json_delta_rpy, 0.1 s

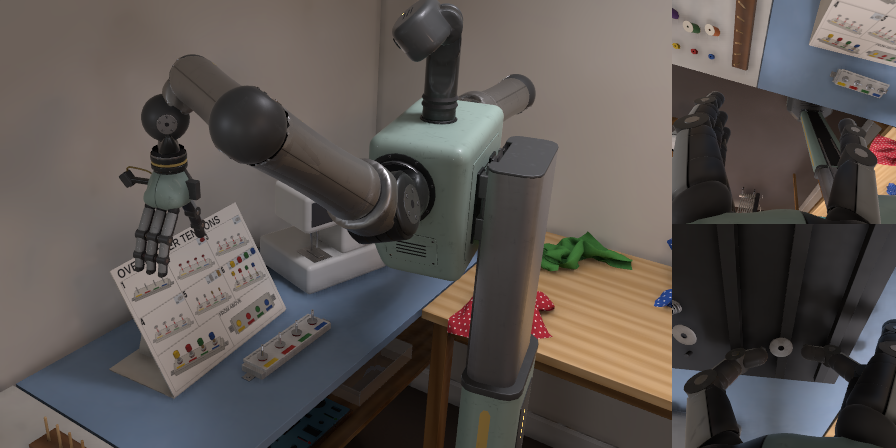R 201 -698 19, 1 0 -100, -100 0 -1, 35, tips 0 -27 129, 23 102 129, 0 26 130, -23 102 129. L 410 338 428, 0 0 -100, 0 -100 0, 126, tips 0 76 145, 23 -74 147, 0 -74 147, -23 -74 147. Base. Camera -312 1330 1047, 35 -83 -43, -92 -40 2

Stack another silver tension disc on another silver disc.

{"right": {"position": {"x": -0.1, "y": 0.1, "z": -1.1}}}
